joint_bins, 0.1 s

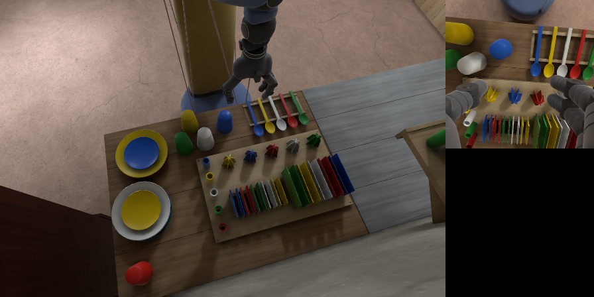R joints 107 27 -119 128 -64 -1 101, 561 -74 257, 1 1 -100, 5 100 1, 90, tips 0 -59 177, 15 53 178, -15 53 178. Torso joints 858. Base. Camera 983 -315 927, -37 14 -92, 33 94 1

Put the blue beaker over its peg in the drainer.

121 132 122 130 131 117 126 140 128 129 128 128 123 128 128 123 128 128 128 128 128
